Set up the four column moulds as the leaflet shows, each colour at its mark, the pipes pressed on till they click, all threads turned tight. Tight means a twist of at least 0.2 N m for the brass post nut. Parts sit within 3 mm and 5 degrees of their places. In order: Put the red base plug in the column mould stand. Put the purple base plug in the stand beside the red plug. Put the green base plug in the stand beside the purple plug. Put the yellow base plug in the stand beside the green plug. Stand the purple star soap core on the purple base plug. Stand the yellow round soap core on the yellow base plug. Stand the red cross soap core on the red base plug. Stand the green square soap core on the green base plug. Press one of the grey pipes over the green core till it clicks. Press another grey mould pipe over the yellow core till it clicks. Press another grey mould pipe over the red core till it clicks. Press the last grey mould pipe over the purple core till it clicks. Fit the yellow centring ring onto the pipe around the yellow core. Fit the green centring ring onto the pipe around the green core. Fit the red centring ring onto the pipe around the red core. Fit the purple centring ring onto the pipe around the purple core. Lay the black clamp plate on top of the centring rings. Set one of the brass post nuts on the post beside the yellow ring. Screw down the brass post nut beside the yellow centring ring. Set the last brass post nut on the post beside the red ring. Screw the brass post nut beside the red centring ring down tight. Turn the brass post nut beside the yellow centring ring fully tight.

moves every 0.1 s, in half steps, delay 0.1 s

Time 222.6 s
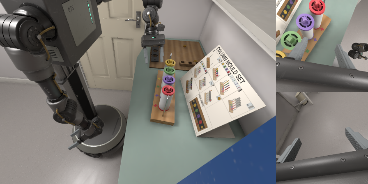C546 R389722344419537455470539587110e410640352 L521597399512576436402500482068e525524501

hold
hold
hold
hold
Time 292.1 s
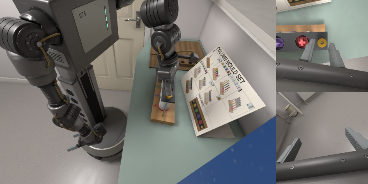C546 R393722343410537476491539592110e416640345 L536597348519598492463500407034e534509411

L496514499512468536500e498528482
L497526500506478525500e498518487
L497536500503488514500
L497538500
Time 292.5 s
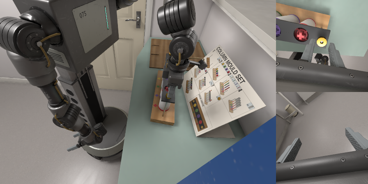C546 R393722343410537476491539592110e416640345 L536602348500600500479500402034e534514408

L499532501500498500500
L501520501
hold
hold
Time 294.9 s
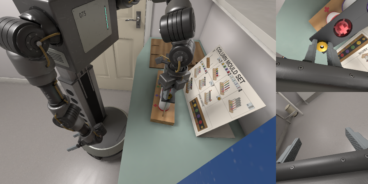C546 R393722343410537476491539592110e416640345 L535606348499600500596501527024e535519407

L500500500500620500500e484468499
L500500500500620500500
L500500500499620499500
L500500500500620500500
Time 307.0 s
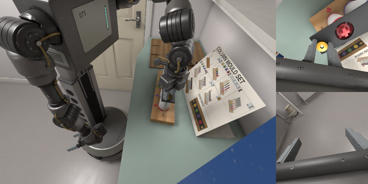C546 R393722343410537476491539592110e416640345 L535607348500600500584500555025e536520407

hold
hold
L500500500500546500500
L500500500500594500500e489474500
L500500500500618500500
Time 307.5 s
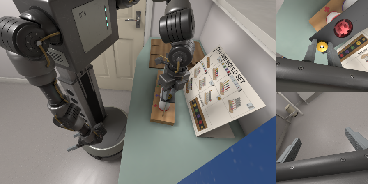C546 R393722343410537476491539592110e416640345 L535607348500600500599500517025e535518407

L500500500500620500500
L500500500500620500500
L500500500500620500500
L500500500500620500500
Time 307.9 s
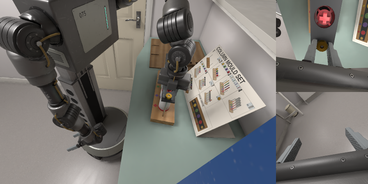C546 R393722343410537476491539592110e416640345 L535607348500600500584500446025e532513407

L500500500500620500500e491490497
L500500500500620500500e500502500
L500500500500618500500e500502500
L500500500500620500500e499500499
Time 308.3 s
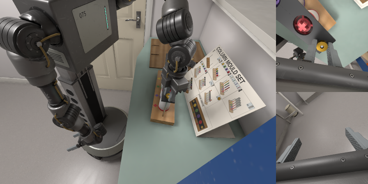C546 R393722343410537476491539592110e416640345 L535607348499600500515500401025e531512406

L500500500500620500500e500500500
L500500500500620500500e501500501
L500500500500620500500e501502501
L500500500500620500500e500498503
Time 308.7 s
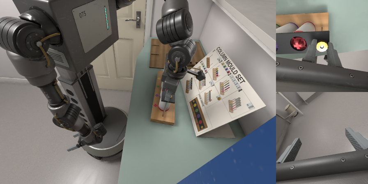C546 R393722343410537476491539592110e416640345 L535607348500600500428500430025e531512406

L500500500500620500500e500498503
L500500500500620500500e503500503
L500500500499618501500e503500503
L500500500499618501500e503500503
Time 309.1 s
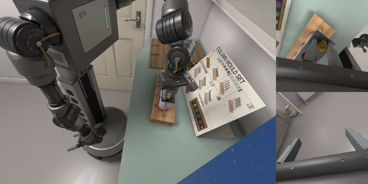C546 R393722343410537476491539592110e416640345 L535607348500600500400500496025e531512406

L500500500500620500500e500498503
L500500500500620500500e500500500
L500500500500620500500e500498503
L500500500500620500500e501502501
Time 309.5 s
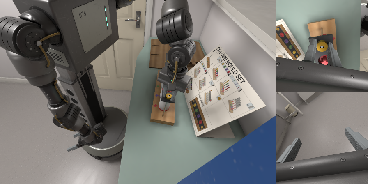C546 R393722343410537476491539592110e416640345 L535607348500600500440500580025e531511406

L500500500500620500500
L500500500500618500500e490486499
L500500500500612500510
L500500500500572500508
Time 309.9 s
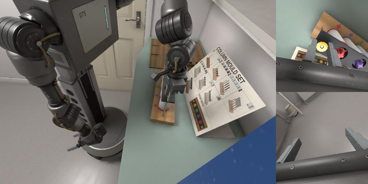C546 R393722343410537476491539592110e416640345 L535607348500600500507500600030e529509406

L501500501500530500500
hold
L500500500500492500500
L500500500500452500500
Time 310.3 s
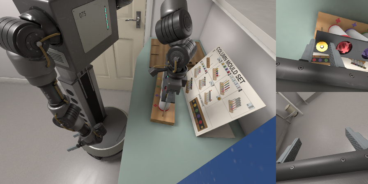C546 R393722343410537476491539592110e416640345 L536607348500600500515500599033e528509406

L500500500500410500500
L500500500500386500500
L500500500500380500500
L500500500500380500500
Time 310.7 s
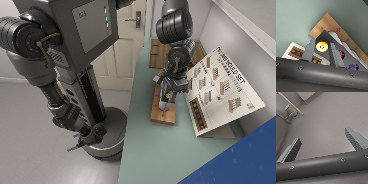C546 R393722343410537476491539592110e416640345 L536607348500600500449500586033e532513407

L499500501500380500500
L500498500500380500500
L500500500500380500500
L500500500500380500500e506514500
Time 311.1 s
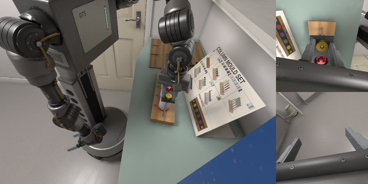C546 R393722343410537476491539592110e416640345 L535607348500600500402500519033e536519407

L500500500500382500500e500500500
L499500501500380500500e499498499
L499500501500382500500e499498499
L500500500500382500500e500502500
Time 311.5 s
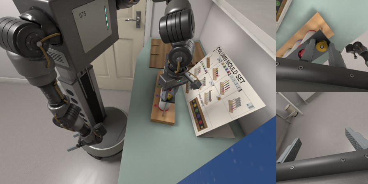C546 R393722343410537476491539592110e416640345 L535607348500600500421500439033e536520407

L500500500500380500500e501504499
L500500500501380501500e499500499
L500498500500380500500e499498499
L500500500500380500500e500500500
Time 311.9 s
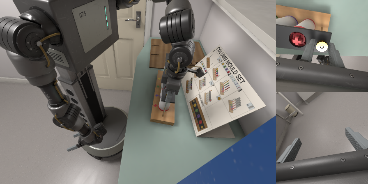C546 R393722343410537476491539592110e416640345 L536607348500600500493500400033e536520407

L499500501500382500500e501500501
L501500501500380500500e499498499
L500500500500380500500e499500499
L500500500500380500500e499500499
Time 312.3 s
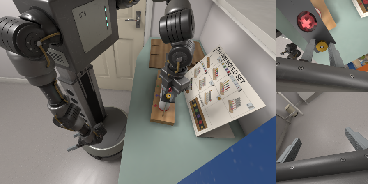C546 R393722343410537476491539592110e416640345 L536607348500600500570500429033e536520407

L500500500501382501500e500502500
L500498500500380500500e501504499
L499500501500380500500e500500500
L499500501500380500500e500500500
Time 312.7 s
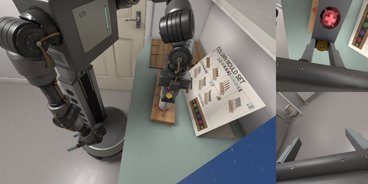C546 R393722343410537476491539592110e416640345 L535607348500600500600500505033e536520407

L500500500500388500489e500502500
L500500500500426500500
hold
L500500500500496500493
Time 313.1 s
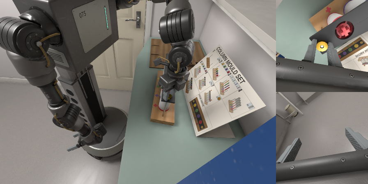C546 R393722343410537476491539592110e416640345 L536607348500600500583500555026e536521407

hold
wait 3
L500500500500546500500
L500500500500594500500
L500500500500618500500e487470499
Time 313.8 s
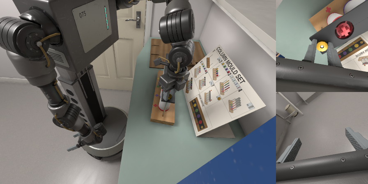C546 R393722343410537476491539592110e416640345 L535607348500600500593500537025e535519407

L500500500500620500500
L500500500500618500500
L500500500500620500500
L500500500500620500500
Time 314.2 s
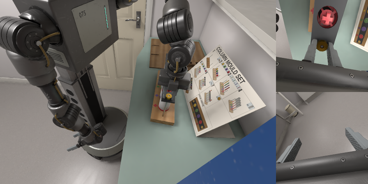C546 R393722343410537476491539592110e416640345 L535607348500600500589500455025e532513407

L500500500500620500500e491490497
L500500500500620500500e499500499
L500500500500620500500e499500499
L500500500500620500500e499498499
